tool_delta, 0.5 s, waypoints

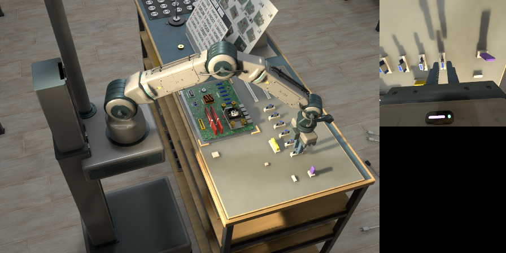R 406 1203 947, 0 100 0, 30 0 -95, 17. Base. Camera 1257, 0 75 66, 100 1 0

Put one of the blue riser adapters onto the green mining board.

R501500512500500500500 B500500500
